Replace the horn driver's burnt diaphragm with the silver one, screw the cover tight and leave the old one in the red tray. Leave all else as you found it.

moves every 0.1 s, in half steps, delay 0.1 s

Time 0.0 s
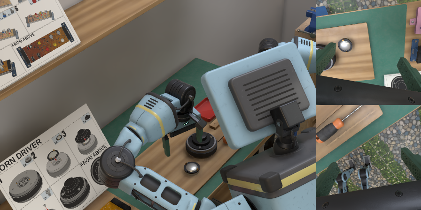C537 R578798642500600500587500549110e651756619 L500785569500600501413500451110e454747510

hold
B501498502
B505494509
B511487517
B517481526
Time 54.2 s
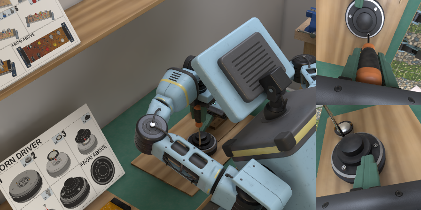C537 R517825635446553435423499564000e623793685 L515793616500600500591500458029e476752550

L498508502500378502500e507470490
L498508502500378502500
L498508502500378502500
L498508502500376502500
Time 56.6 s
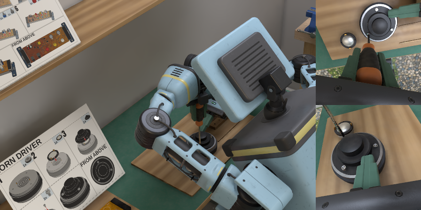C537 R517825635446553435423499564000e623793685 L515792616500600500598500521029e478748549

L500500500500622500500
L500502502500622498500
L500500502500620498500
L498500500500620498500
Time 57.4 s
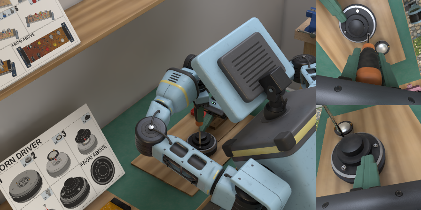C537 R517825635446553435423499564000e623793685 L516792616500600500499500400029e476758553

L498500500498620498500
L498500500498622500500
L500500502500622500500e502512506
L500500502500620498500
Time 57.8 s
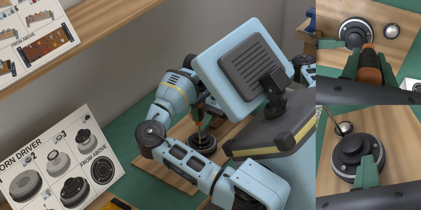C537 R517825635446553435423499564000e623793685 L515792616501600499421500438029e476762554

L500502500500614498500
L500510500500572500500e498508500
L500516500500518500500e496496494
L498512502500454500500e497488492
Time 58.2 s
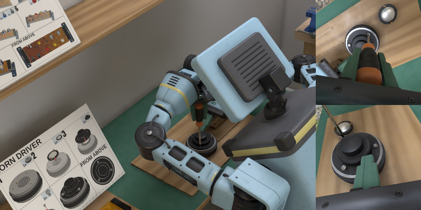C537 R517825635446553435423499564000e623793685 L515793616500600499401500486029e476763555

L500512502498406500500e497492492
L500510502498382500500e498490494
L500510500500378500500e497486490
L500510500500378500500
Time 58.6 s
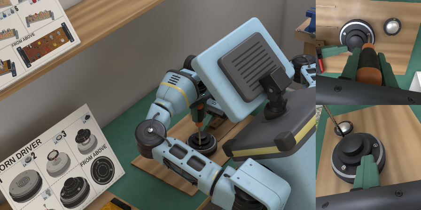C537 R517825635446553435423499564000e623793685 L516793616500600500439500421029e476760553

L500508502500376500500
L500508502500376500500
L498508502500376500500
L498508502500378500500e501480490
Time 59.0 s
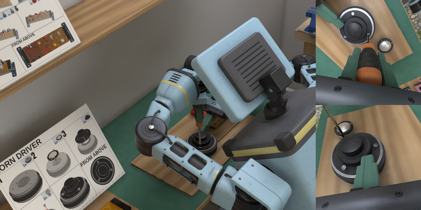C537 R517825635446553435423499564000e623793685 L516793616500600500524500403029e476756552

L498508502500378500500e501476488
L500508502500376500500e503476490
L500508502500376502500e505478492
L500508502500378502500e506478494
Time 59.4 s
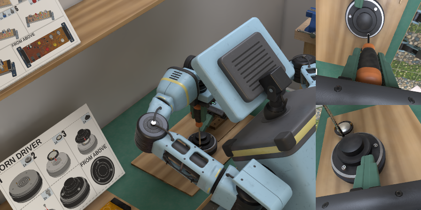C537 R517825635446553435423499564000e623793685 L516793616500600500591500458029e477750550

L498508502500376500500e505476490
L498508502500376500500e507474490
L498508500500376502500e509474493
L500508500500376502500e511472493
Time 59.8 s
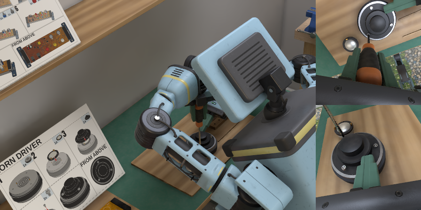C537 R517825635446553435423499564000e623793685 L515793616500600500589500545029e479745548

L498508502500378502500e513470493
L498508502498376502500
L498508502498376502500
L498508500500376502500
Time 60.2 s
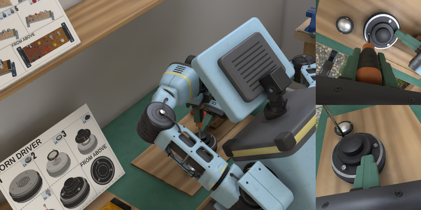C537 R517825635446553435423499564000e623793685 L516793616500600499521501598029e482738547

L498508500500384502500
L498508500498426502500
hold
hold
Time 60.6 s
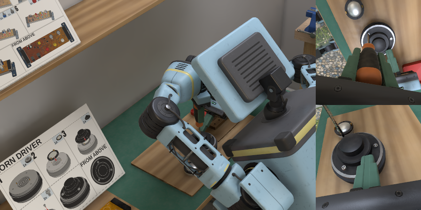C537 R517825635446553435423499564000e623793685 L516793616500600499467501594029e484735546

L498508500500498500500
hold
hold
L498500502
L498492502498508500500e496510504
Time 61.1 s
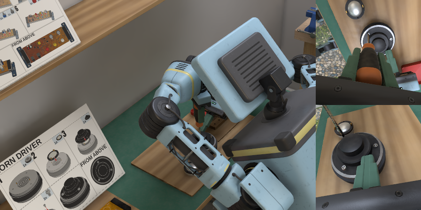C537 R517825635446553435423499564000e623793685 L516793616500600499467500594029e484734546

L498490500500550500500e485526507
L500494500500594498500
L500500502500616498500
L500500502500618498500
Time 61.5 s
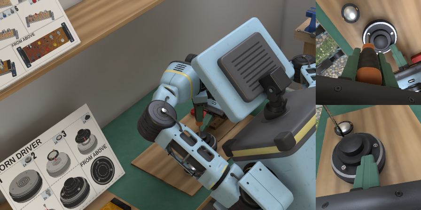C537 R517825635446553435423499564000e623793685 L516791616500600499513501599029e480741548

L498500502500614500500
L498500502500608500500e494518506
L500502502500610498500e496510502
L500500502500616498500
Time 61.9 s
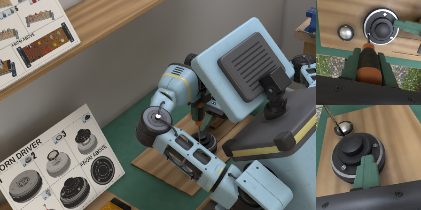C537 R517825635446553435423499564000e623793685 L515791616499600499582501557029e479745549

L500500500500620498500
L500502500500622498500
L500502502500622498500
L500500502500620500500e496520506
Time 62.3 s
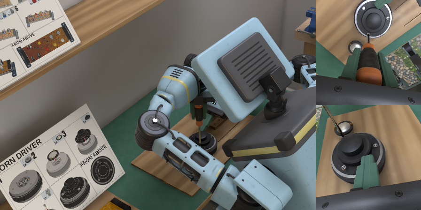C537 R517825635446553435423499564000e623793685 L515791616500600500596500472029e477752550

L500500502500622500500
L500500502500620498500
L500502500500620498500
L500500500500622498500
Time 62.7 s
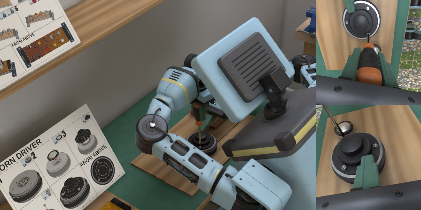C537 R517825635446553435423499564000e623793685 L516791616501600500539500408029e476757552

L500500500500622498500e499518508
L498500502500622500500
L498500502500620500500
L500502500500622498500
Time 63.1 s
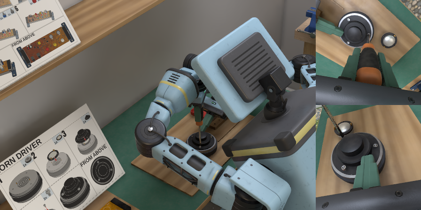C537 R517825635446553435423499564000e623793685 L516791616501600500452500412029e476761554

L500502500500622498500
L500500500500620500500e502512506
L500506502500584500500
L500514502500536500500e500518506
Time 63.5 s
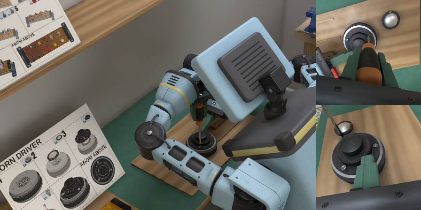C537 R517825635446553435423499564000e623793685 L516791616501600499402501480029e476764555

L498516500500474500500e498516502
L500510500500418500500
L500510502498386500500
L500508502498378500500
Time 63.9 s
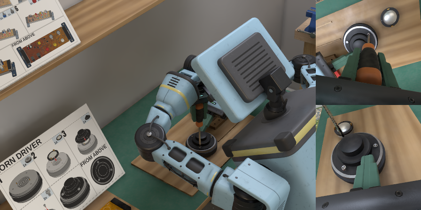C537 R517825635446553435423499564000e623794685 L516793616500600500413500451029e476765555

L500508502500376500500
L500508500500378500500
L500508502500376500500
L500508502500376500500e497480488
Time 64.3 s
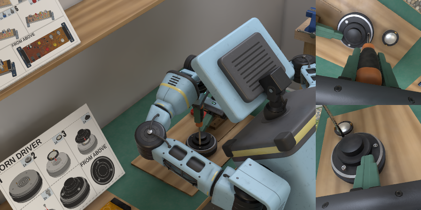C537 R517825635446553435423499564000e623794685 L516793616500600500483500401029e476762554

L500508502500376500500
L500508500500376500500
L498508502500376500500
L498508502500376500500
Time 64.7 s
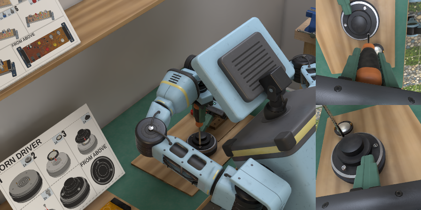C537 R517825635446553435423499564000e623793685 L516793616499600500567500426029e476757552

L498508502500378500500
L500508500500378500500
L500508500500376502500e503474488
L500508502500376502500
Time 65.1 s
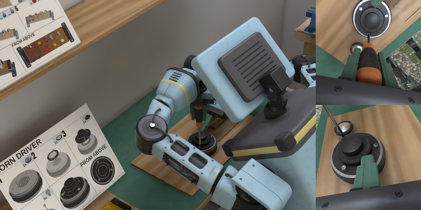C537 R517825635446553435423499564000e623793685 L515793616500600500600500506029e477752551

L498508502500376500500
L498506502500376500500
L498506500500376502500
L500506502500376502500
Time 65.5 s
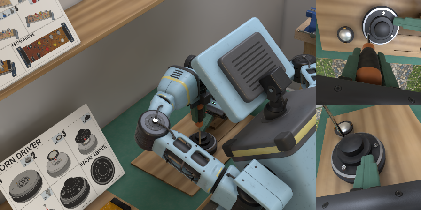C537 R517825635446553435423499564000e623793685 L515793616500600500558501581029e478747549

L498506502500376502500e511468491
L498506502500378502500
L498506500500412500500
L498506500500460500500
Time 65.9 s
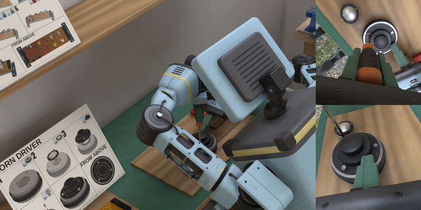C537 R517825635446553435423499564000e623793685 L516793616500600499476501597029e480741548

hold
hold
L500498502498498500500
L500492502498506500500
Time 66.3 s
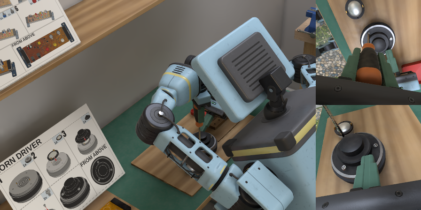C537 R517825635446553435423499564000e623793685 L516793616500600499467501594029e480741548

L500490500500548500500
L498494500500594498500
L498500502500616498500
L498502502500620498500
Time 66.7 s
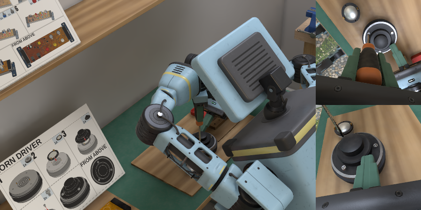C537 R517825635446553435423499564000e623793685 L516791616500600499513501599029e479745549

L500502502500620500500e494522506
L500500502500622500500
L500500502500622498500
L500500500500622498500
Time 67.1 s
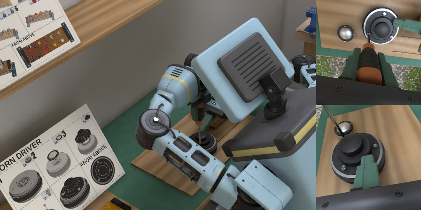C537 R517825635446553435423499564000e623794685 L516791616499600499585501552029e477751551

L498500500500622498500
L500500502500620498500
L500502502500622498500e496518504
L500502502502622500500
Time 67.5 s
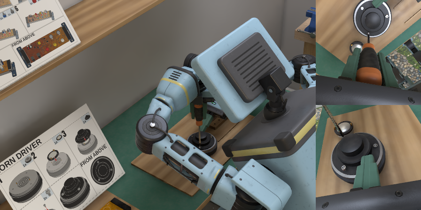C537 R517825635446553435423499564000e623793685 L516791616500600500594500466029e476756552

L498500500500620500500
L500500500500622498500
L500500502500620498500
L500500502500620498500
